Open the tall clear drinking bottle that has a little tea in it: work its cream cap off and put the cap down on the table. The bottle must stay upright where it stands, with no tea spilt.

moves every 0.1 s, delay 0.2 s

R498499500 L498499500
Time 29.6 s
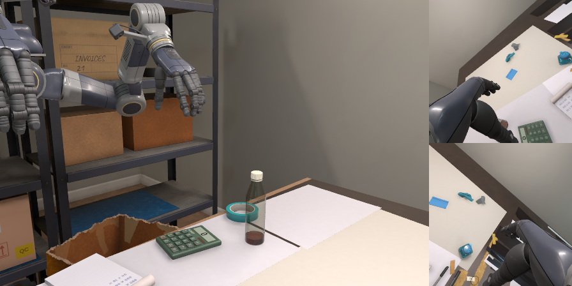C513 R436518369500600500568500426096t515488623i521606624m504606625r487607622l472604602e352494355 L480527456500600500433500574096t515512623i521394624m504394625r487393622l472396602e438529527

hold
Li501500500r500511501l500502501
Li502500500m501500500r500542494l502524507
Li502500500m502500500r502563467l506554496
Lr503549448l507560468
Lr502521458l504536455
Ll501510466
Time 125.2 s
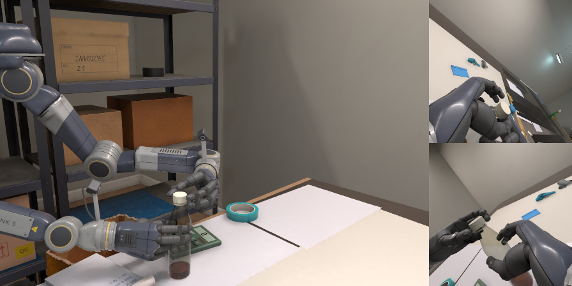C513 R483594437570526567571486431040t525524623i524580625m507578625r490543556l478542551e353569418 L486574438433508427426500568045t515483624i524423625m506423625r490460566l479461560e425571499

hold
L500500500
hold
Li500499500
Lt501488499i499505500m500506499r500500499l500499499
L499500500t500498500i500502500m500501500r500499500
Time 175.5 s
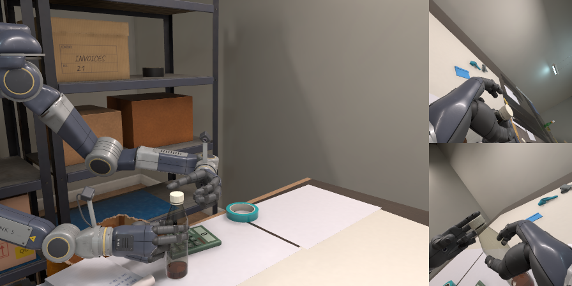C513 R481595437572521566570478432039t528524623i523580625m507577625r490543556l478542551e353569419 L488573444436500423423500564073t515497624i524409625m506410625r490460566l479461560e424570505

Lt500503501i498496501m499512497
Lt500508500i495491500m499534483
Lt500512499i493488498m500541465
Lt500511499i494490498m501528459
Lm501512473
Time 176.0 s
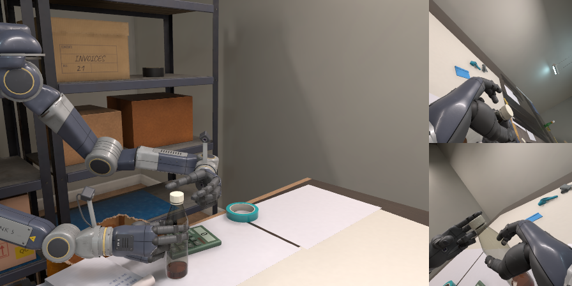C513 R481595437572521566570478432039t528524623i523580625m507577625r490543556l478542551e353569419 L488573444436500423423500564069t515503625i520402626m505436614r490460566l479461560e423570505

Rt494549474m498472490
Lm500502493
hold
hold
hold
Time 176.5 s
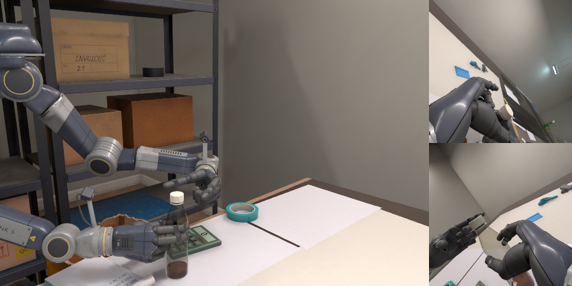C513 R481594437572521566570478432039t528524623i523580625m506576625r490543556l478542551e353569419 L488573444436500423423500564072t515512623i515394624m506456576r490460566l479461560e423570505

L499500499t500496501i499511502
L498500498t500489501i499518502
L497500497t500485501i500515501
L497500496t500487500i500511500
L497500495t500489500i500511500
L496499495t500487500i500511500
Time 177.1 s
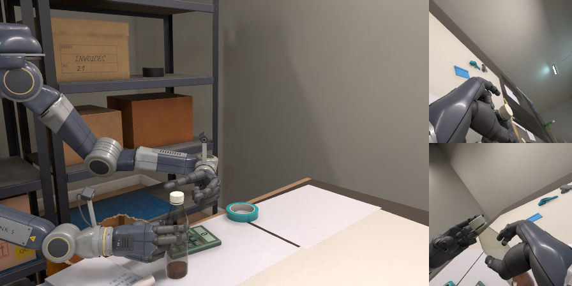C513 R481594437572521566570478432039t528524623i523580625m506576625r490543556l478542551e353569419 L487573444436500423423500564053t515501624i515411626m506457574r490460566l479461560e423571504

L495500495t500488500i500505500
L496500495t500496500i500502500
L496500495t501487498i502517497m500500499r500500499l500500499
L496500495t500499500i500503500m500499500r500500501l500501500
L497500495t501492499i501508499r500500501
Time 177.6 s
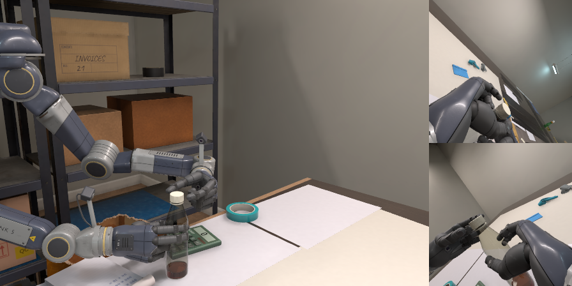C513 R481594437572521566570478432039t528524623i523580625m506576625r490543556l478542551e353569419 L485573441436500423423500564030t515484624i515422626m506457574r490460566l479461560e421572504

L497500496t500503501i499494501m500500501
L497500497
L497500497
L498500497t500501500i500499500
Rt493549473 L498500498
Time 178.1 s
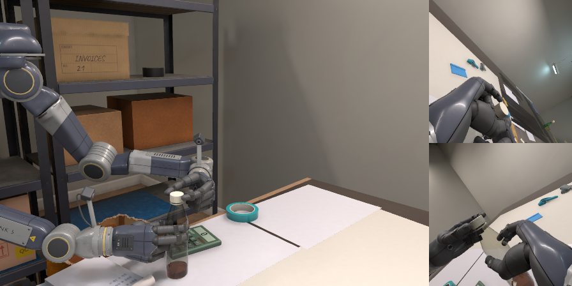C513 R481594437572521566570478432039t528524623i523580625m506576625r490543556l478542551e353569419 L484574439436500423423500564023t515480624i515427625m506457574r490460566l478461560e419574503

hold
hold
hold
L499499498t500495499i500504499l500499500
L498499497t501482496i502517496m500500498r500500498l501499498
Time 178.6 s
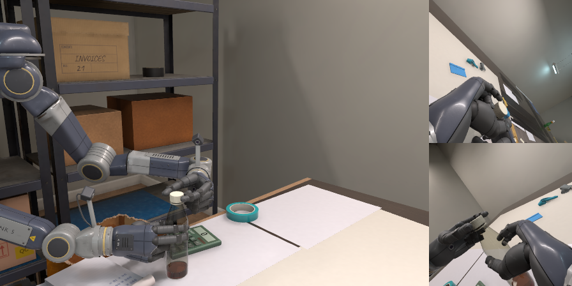C513 R481594437572521566570478432039t528524623i523580625m506576625r490543556l478542551e353569419 L483574438436500423423500564025t515481624i515426625m506457574r490460566l478462560e419574503

L497500497t500495500i500504500m500499500r500500499l501500500
L497500498i499503501m500500501r500500501
L497500499t502483495i502516495m500500499r500500499l500500499
Lt505458480i507540479m500500497r500500497l500500498
L498500499t508447464i511549463m500500497l501500497
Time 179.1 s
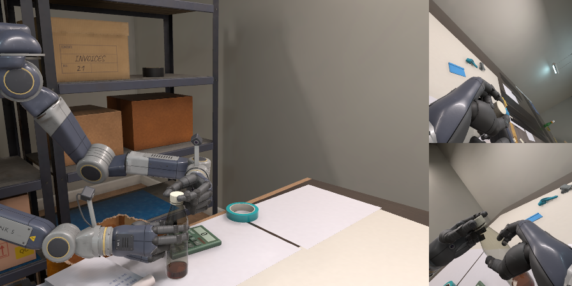C513 R481594437572521566570478432039t528524623i523580625m506576625r490543556l478542551e353569419 L482573437436500423423500564015t515474624i516432625m506456574r490460566l479461559e418575502

L497500500t508449465i510545465m500500497r500500497
Rt496548474m500472489 L497499500t509450465i510544467m500499498r500500497l501500497
L497499500m500500498r500500497
L497499501i510544467r500500497l500500498
Lt508453467m500502500r500500497l500500498
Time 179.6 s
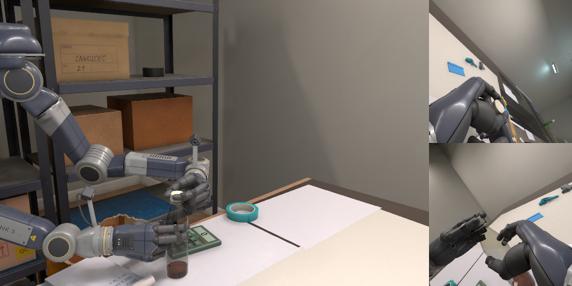C513 R481594438571521567570478432039t527524623i523580625m506577625r490543556l478542551e353569419 L481574436436500423423501564004t516465622i517441622m506452567r490460562l480461556e417575502

hold
hold
L499500499500495501500r499499499l500499499e491504503
L499500498500491501500
L499500499500489501500
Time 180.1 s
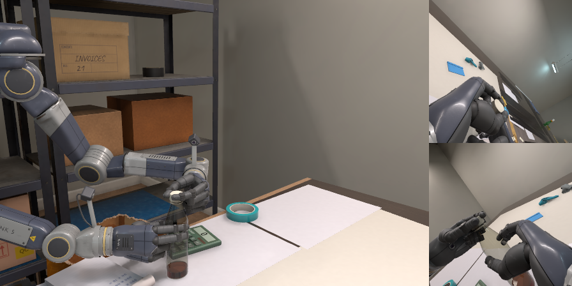C513 R481595438571521567570478432039t528524623i524580625m508576625r490543556l478542551e353569419 L480574436436500423423501564004t516465621i517441622m506450566r491460558l479461553e417576502

L499500500500487501500r500499499l500499499
L499500500500486501500
L499500500500486501500
L499500500499486501500r500498499l500499499
Ri497467491m497471488 L499500500499486501500
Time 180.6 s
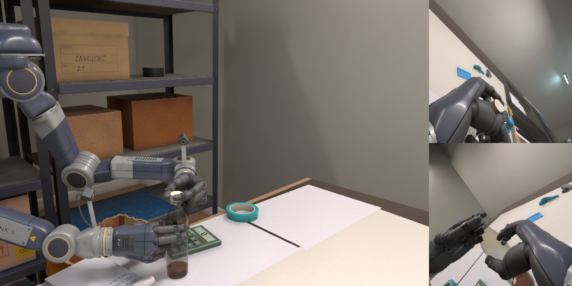C513 R481595438571521567570478432039t528524623i524580625m508577625r490543556l478542551e353569419 L481574435451501413413501549004t515465621i517442622m506450566r490459557l478459551e406581501

hold
hold
hold
L499500500499490501500
L498500500500483501500t509452466m500502500
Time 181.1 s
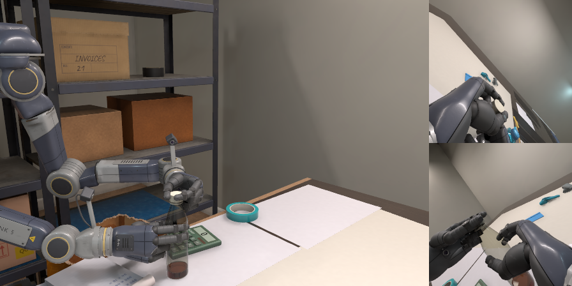C513 R481595438571521568571478433039t528525623i524580626m506577626r490543556l478542551e353569418 L481574435464501407407501536005t515465622i517442622m506450566r490457556l478458551e398584497

L497500499500481502500
L498500499499483502500
L499500500499488501500
hold
Lm500503500
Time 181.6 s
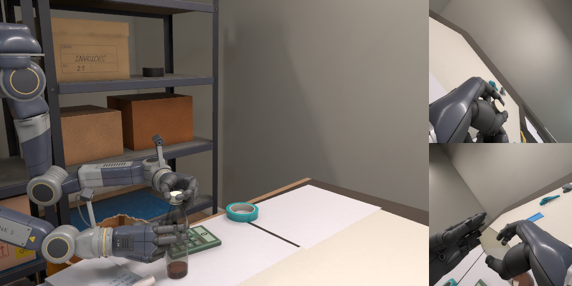C513 R481595438571521568571478433039t528525623i524580626m506577626r490543556l478542551e353569418 L481574435485501401401501515004t515465621i517441622m506450566r490457556l478458551e386587489

hold
L499500500499498501500
L499500499498492501500
L498500499498485501500
L498500500499481501500
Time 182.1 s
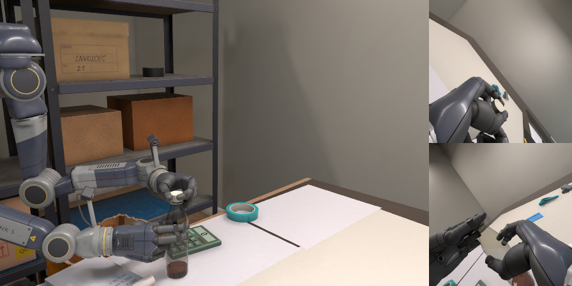C513 R481594438571521567570478432039t528525623i524580626m506577625r490543556l478542551e353569419 L482574435491501400400501509003t516464621i517442622m506451565r490457556l478458551e384588487

L498500499499480501500
L499500499499480500500
L499500499499480500500
L498500499498480501500
L498500499498480501500
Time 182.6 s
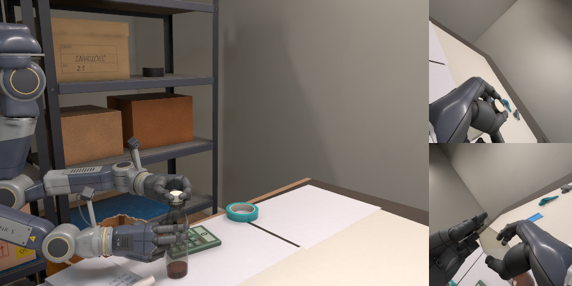C513 R481594438572521567570478432039t528524623i524580626m506577625r490543556l478542551e353569419 L483574435524501403403501476003t516465622i517442622m506451565r490457556l478458551e369587474

L499500499498480500500
L500499499498480500500
L500499499498480500500e488496504
L500500499499482500500
L500500500499489500500
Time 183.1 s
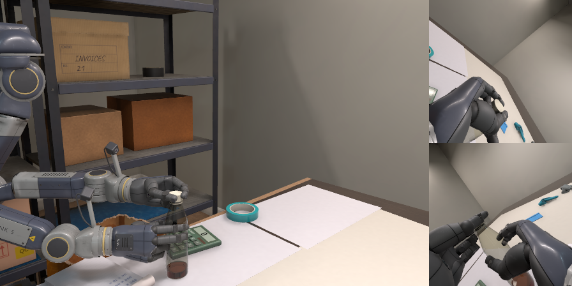C513 R481594438572521566570478432039t528524623i524580626m506577625r490543556l478542551e353569419 L484574435558501418418501442003t516465622i517442622m506451565r490457556l478458551e356582464

hold
L501500500498499500500
hold
hold
Lt508459474i508537476m500502500
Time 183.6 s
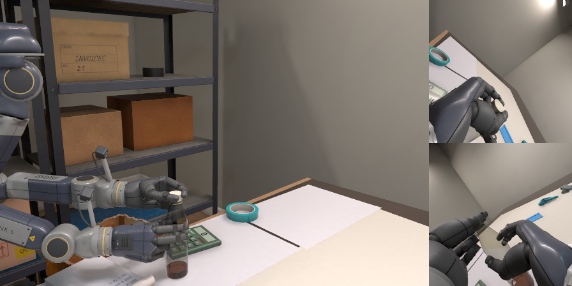C513 R481594438572521566570478432039t528524623i524580626m506577625r490543556l478542551e353569419 L484574436571501430430501429003t516465622i517442622m506451564r490457556l478458551e355583470

L500500501t503482494i503516494m500501500
L499500502t500501500i500499500m500500501
L499500502t499500500i499499500
L498499503t499500499i499499499
L497499504t500501499i500500499
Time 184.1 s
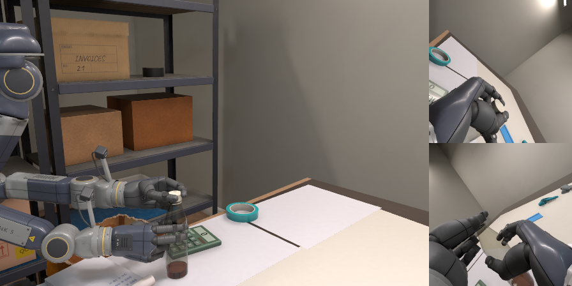C513 R481594438572521566570477432039t528524623i524580626m506576625r490543556l478542551e353569419 L484574436571501430430501429006t516466622i518440623m506451564r490457556l478458551e354583470

L497499505t500510500i500494500m500501501r500501502l500501501
L497499505t500520501i499483501m500503505r500503503l501502505
L496499505t500520502i499480501m500504506r500502506l500501504
L494500505t500509501i499489501m500503506r500501504l501502504
L495501506502502502500t500507501i500490501l501501504
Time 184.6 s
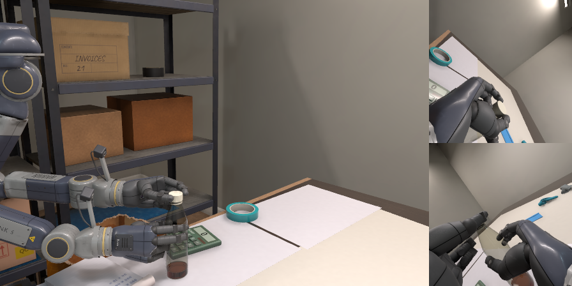C513 R481594437572521566570478432039t528524623i524580626m506576625r490543556l478542551e353569419 L483573437572500430430500428022t516478623i516429624m506453567r490459558l478460552e353582471

L497498505503504502500i500496501m500501502r500500502l501501504
L499493504503504501500i500499500r500500502e497484447
L499495502504504502500m500500501r500500502
L499496504504504503500r500500502
L498497505503505503500r500500502
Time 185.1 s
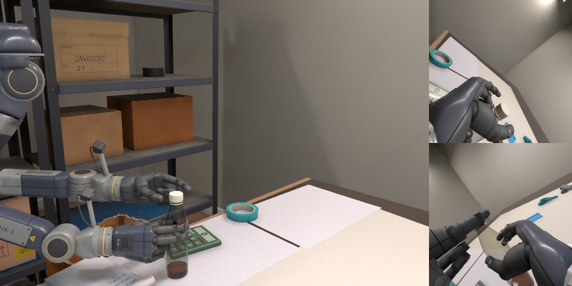C513 R481594437572521566570478432039t528524623i524580626m506576625r490543556l478542551e353569419 L480573440568504427427501432042t515492624i515413626m506456574r490460563l479461559e349577457

L497495508506508504500e508502498
L497492511509511506500e513511511
L498490513511512508500e519519524
L499490513512513509500e525524537
L499490511510512508500e527522542
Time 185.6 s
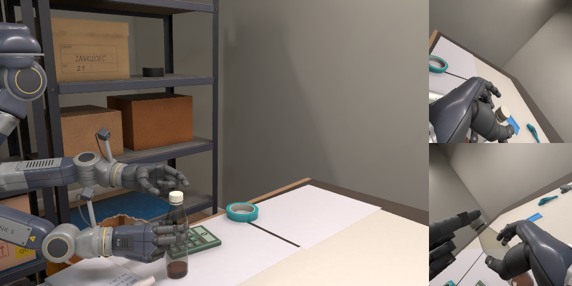C513 R481594437572521566570478432039t528524623i524580626m506576625r490543556l478542551e353569419 L479570442557517420419502442042t516492624i515414625m506456574r490460566l479461559e353576451

L500491509508509506500e526517538
L500494505505506503500e517509524
hold
hold
hold
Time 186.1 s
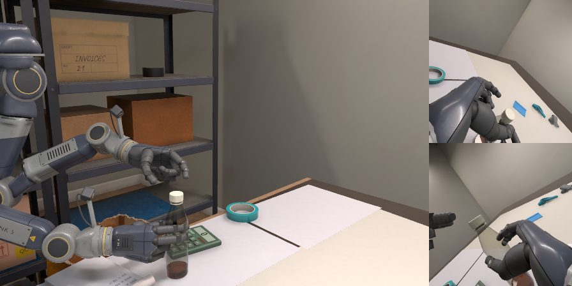C513 R481594438572521566570478432039t528524623i524580626m506576625r490543556l478542551e353569419 L478566448539537416409500458042t516492624i515414625m506456574r490460566l479461559e366586469

hold
Lt499501500i500498500m500500502
Lt499507501i503492501m499498518
Lt500514500i506486500m499483538
Lt500517499i506486499m500452545
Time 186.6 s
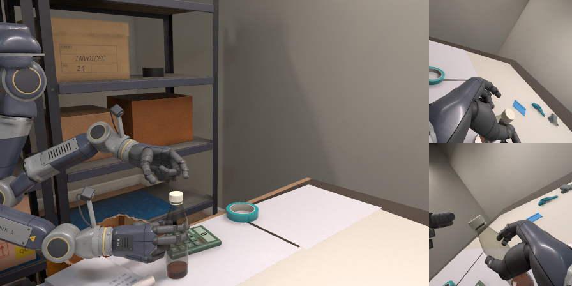C513 R481594437572521566570478432039t528524623i524580626m506576625r490543556l478542551e353569419 L478566448539537416409501459042t515492624i515414625m506456575r490460566l479461559e366586469

Lt500512498i505489498m501441530
Lm501460510
Lm501481500
Li501499500
hold
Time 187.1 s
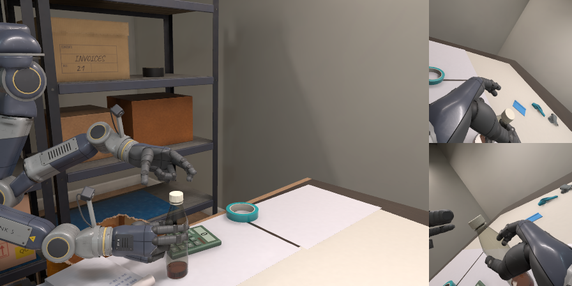C513 R481594437572521566570478432039t528524623i524580626m506576625r490543556l478542551e353569419 L478566448539537416409501459096t515511623i523395624m506400626r490460566l479461559e366586469

L500500500501501501500t500492501i500508501m500505500
L502499499505508503500t500484501i500515501m500512500
L505498497510517504500t500485501i500513500m500512500
L507497496516526504500t500488500i500511500m500512500e559504555
L508496495520532503500t500487500i500513500m500512500e570494556
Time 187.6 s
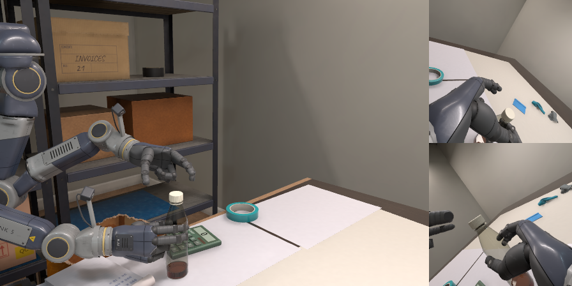C513 R481594437572521566570478432039t528524623i524580626m506576625r490543556l478542551e353569419 L478566447534541415407500463086t515503624i523403626m506400625r490460566l479461559e369587473

L509494492522535500500t500493500i500513500m500512500e574483552
L508495491523536498500t500495500i500505500m500511500e571473546
L506495490523537495500t500497500i500503500m500505500
L506495489522537491500t500497500m500504500e557462526
L504496488521537487500t500501500i500501500m500501500e548462518
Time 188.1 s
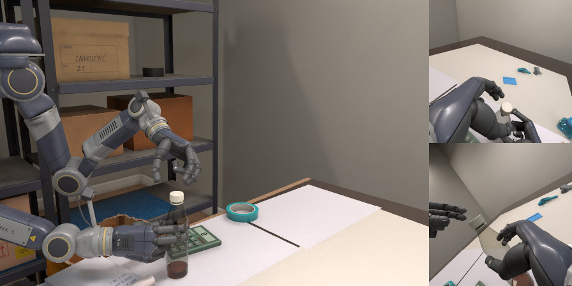C513 R481594437572521566570478432039t528524623i524580626m506576625r490543556l478542551e353569419 L480566444485571431402500522052t515487624i523422625m506420625r490460566l479461559e405581501

L503497489519536485500t501490499i500506500m500507499r500500499e540465509
L501497490516536483500t500498500i500501500m500501500r500500501e533471502
L500497490514537480500m500499500r500500501e526476498
L499498491511537478500e519481497
L498498492508537478500e513486497
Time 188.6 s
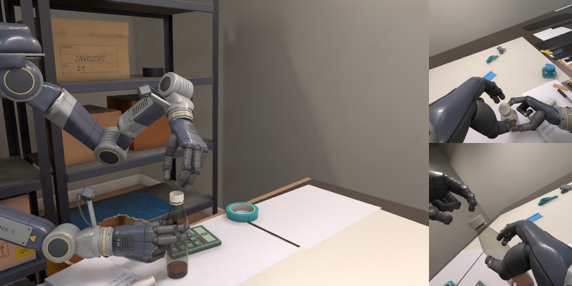C513 R481594437572521566570478432039t528524623i524580626m506576625r490543556l478542551e353569419 L482565440474595480440500580039t515480624i523426625m506426625r490460565l479461559e431562508

L498502495503537485500e511488496
L499506498500537493500
L500511500500537498500
L500514500500536500500
L500514500500531500500
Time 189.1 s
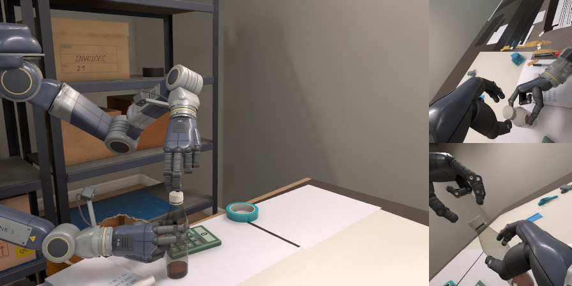C513 R481594437572521566570478432039t528524623i524580626m506576625r490543556l478542551e353569419 L482565438499600500506500600045t515483624i524424625m506423625r490460566l479461559e439554506

L499511500500526500500
L499506500500520500500e508489493
L499503500499513500500e507489498
hold
L500501501500501500500
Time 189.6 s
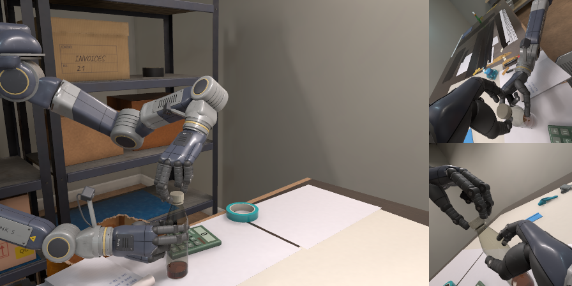C513 R481594437572521566570478432039t528524623i524580626m506576625r490543556l478542551e353569419 L482572437499600500557500582045t515483624i524424625m506423625r490460566l479461559e445548500

L500500500
Rt494548475
hold
hold
L500500500t500498500i500501500m500501500
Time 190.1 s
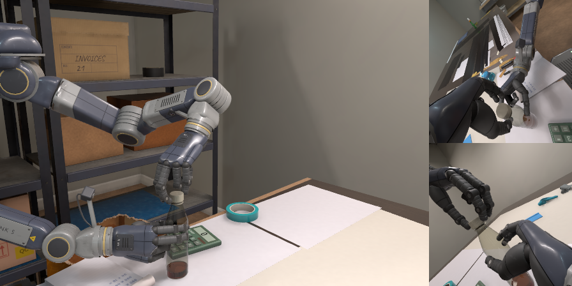C513 R481594437572521566570478432039t528524623i524580626m506576625r490543556l478542551e353569419 L482572437499600500561501579045t515483624i524424625m506423625r490460566l479461559e446546500

L501500500t501492499i500504499m500504499r500500498l500499499
Lt500493500i500507500m500507500r499500500l500500501
Lt500499500i500502500m500502500l500500501
Lt500494499i500503500m500503500r500500499l500500499
Lt500498500i500503500m500503500r501500500l501500500
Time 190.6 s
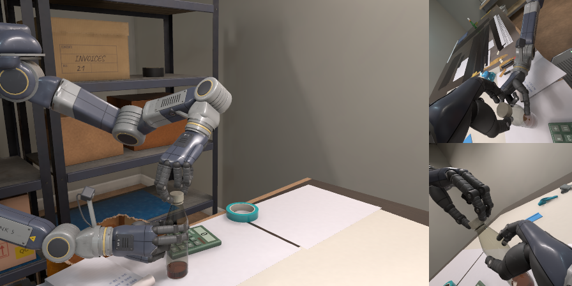C513 R481594437572521566570478432039t528524623i524580626m506576625r490543556l478542551e353569419 L483572437499600500561501579035t515477624i524428625m506427625r490460565l479461559e446546500

Lt500497500i500504500m500504500
Lt500503500i500504500m500504500r500500501l500500501
Lt500499500i500499500m500501500
Lt500490498i500503499m500503499r500500498l500500499
Lt501482496i499507498m500506498r500500497l501500497
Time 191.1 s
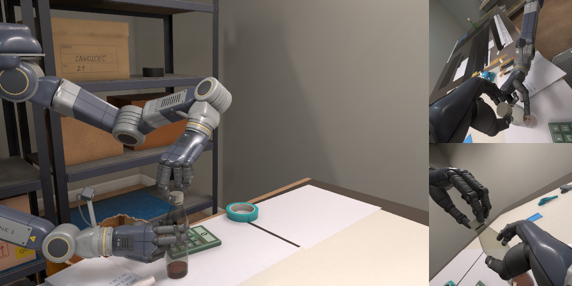C513 R481594437572521566570478432039t528524623i524580626m506576625r490543556l478542551e353569419 L483572438499600500561501579028t515476624i524433625m506432625r491460566l479461560e446546500

Lt502481495i499508498m500508497r500500497
Lr500500497l501500497
L499499500500497500500t502482495i499508498m499508497r500500497
L499499500501480499500r500500497l500500498
L500499500501462499500r500500497l500500498
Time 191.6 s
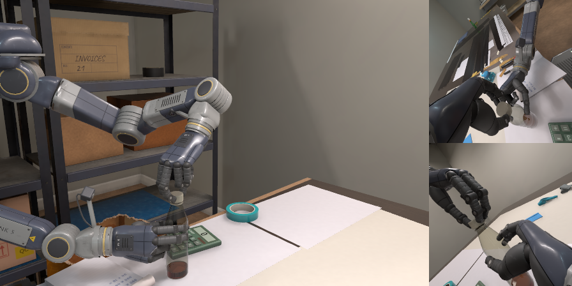C513 R481594437572521566570478432039t528524623i524580626m506576625r490543556l478542551e353569419 L483572438499600500561501579023t515472624i523434625m506434624r490460563l479461557e446546500

L499499500500454500500l500499498e475525521
L500499500499453500500r500499497l500499498
L500499499499453500500
L500499499500452500500
L500499499500452500500r499499499l500499499e484516502
